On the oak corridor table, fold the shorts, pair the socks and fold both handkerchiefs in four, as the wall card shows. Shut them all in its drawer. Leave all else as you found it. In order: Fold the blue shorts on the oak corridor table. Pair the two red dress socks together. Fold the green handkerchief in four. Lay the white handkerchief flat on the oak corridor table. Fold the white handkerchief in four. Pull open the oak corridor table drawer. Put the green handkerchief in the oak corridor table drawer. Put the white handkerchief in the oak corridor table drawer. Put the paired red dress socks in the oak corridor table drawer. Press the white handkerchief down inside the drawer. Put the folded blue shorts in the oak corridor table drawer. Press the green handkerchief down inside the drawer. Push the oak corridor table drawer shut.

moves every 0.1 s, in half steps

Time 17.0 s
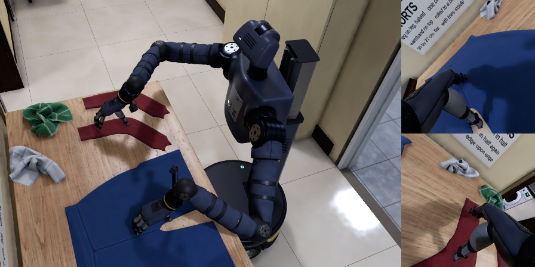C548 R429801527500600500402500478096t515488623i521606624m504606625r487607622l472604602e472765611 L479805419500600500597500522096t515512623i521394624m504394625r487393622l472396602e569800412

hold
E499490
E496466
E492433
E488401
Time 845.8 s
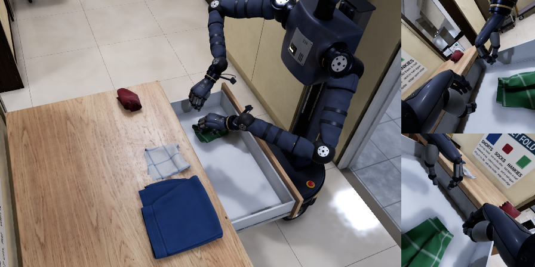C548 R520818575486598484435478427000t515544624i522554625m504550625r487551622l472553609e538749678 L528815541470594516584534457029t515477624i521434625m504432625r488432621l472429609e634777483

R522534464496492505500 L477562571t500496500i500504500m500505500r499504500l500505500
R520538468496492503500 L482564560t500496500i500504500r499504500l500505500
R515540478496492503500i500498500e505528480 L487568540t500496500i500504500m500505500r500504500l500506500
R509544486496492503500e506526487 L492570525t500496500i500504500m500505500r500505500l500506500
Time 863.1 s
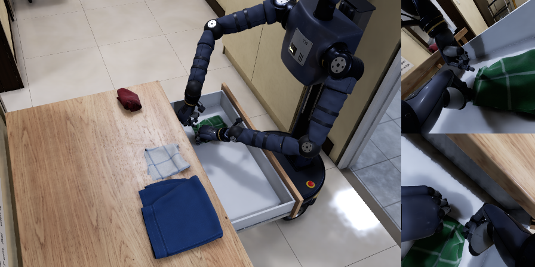C548 R514841569546587519420549467000t521543582i518547624m506544574r490540567l478539560e533753639 L525847553470594515584534457000t512454622i522453625m502453625r487453622l472451610e628790500

R505526494501500494500i499501500
R505524498503500495500t500501499e506510483
R504520500502500496500e505506485
R504514500502500496500
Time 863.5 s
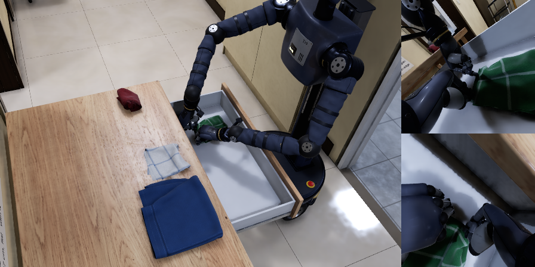C548 R515846569549585521422553467000t521544580i518545624m506544574r490540567l478539560e534756636 L525847553470594515584534457000t512454622i522453625m502453625r487453622l472451610e628790500

R508510502502500496500i500502501
R511506505503500495500
R514504509502500492500
R514502509503500490500
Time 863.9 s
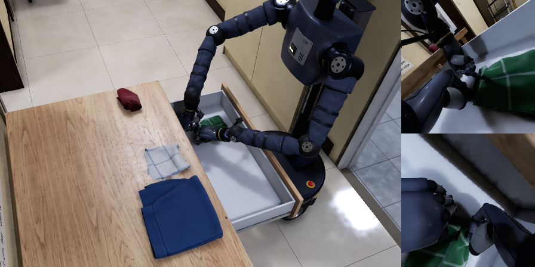C548 R518847569553582522424557468000t521544580i518547624m506544574r490540567l478539560e535757635 L525847553470594515584534457000t512454622i522453625m502453625r487453622l472451610e628789500

R512502508504500493500i499501500
hold
hold
hold
hold
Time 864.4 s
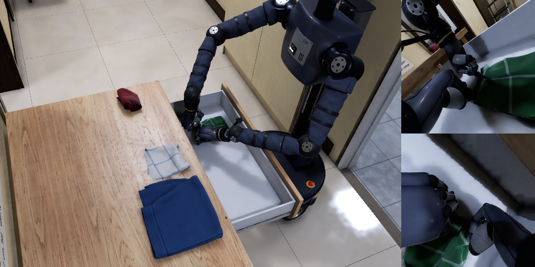C548 R519847571555580523426560469000t521544580i518546624m506544574r490540567l478539560e535757635 L525847553470594515584534457000t512454622i522453625m502453625r487453622l472451610e628789500

R500496500i500502501
R500494500
R499494506501500498500
R499496515502500496500
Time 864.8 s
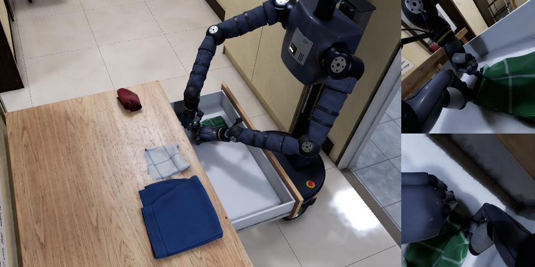C548 R519846571556580523427561469000t521544580i518548624m506544574r490540567l478539560e535757636 L525847553470594515584534457000t512454622i522453625m502452625r487453622l472451610e628789500

R498498519503500495500
R497500521
R496502522
R496500522
